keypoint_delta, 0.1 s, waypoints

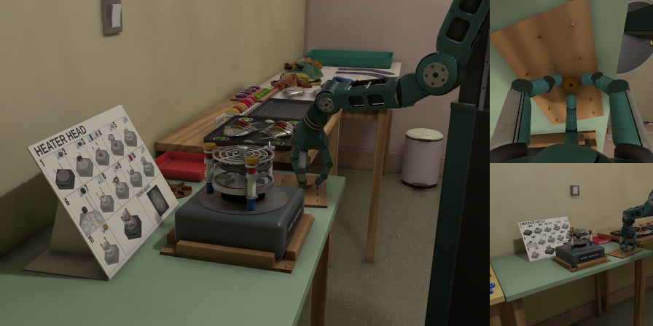R 171 487 1406, 0 100 0, 60 0 -80, 37, tips 0 -26 152, 23 13 153, -23 13 153. Base. Camera 517, 0 30 95, 100 -1 0

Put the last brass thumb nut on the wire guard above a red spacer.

R500505500504501496498501503t500502501i497499500m503498500 B500500500
